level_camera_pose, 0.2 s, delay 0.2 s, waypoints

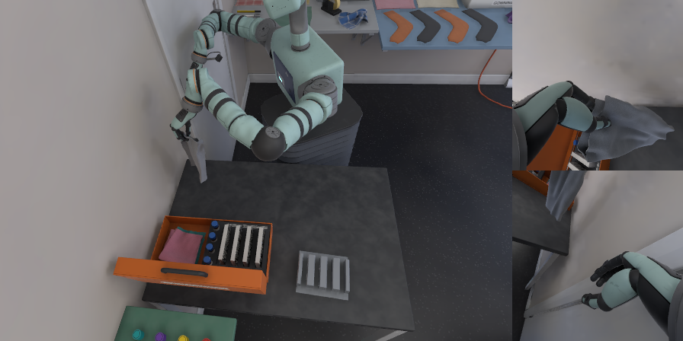R -312 788 1022, 0 100 0, -68 0 -74, 24, tips 13 21 105, 18 57 105, 4 58 105. L -292 704 669, 0 100 0, 78 0 62, 0, tips 14 -30 106, 18 -42 105, 5 -39 106. Base. Camera 1010, -6 80 59, 100 8 0
R422697505500600500432500426024t500500500i500500500m500500500 L427676417500600500578500562000t500500500i500500500m500500500 B500500500

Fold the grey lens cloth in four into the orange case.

Rm500501500 L425677407500600500564500577000t502475490i498514494m499508495 B500500499
